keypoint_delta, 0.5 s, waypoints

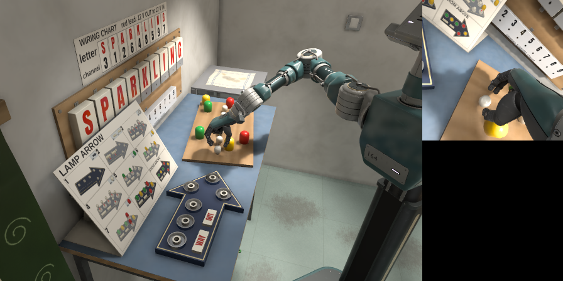R 49 693 1029, -1 100 0, -97 -1 23, 40, tips 15 20 124, 24 75 125, 6 75 125, -10 40 66, -21 39 60. Base. Camera 758, 2 55 83, 100 -3 0

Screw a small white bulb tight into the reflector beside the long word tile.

R500525499474500506526500494t500512500i500488500m500488500r500500500l500500500 B500500500
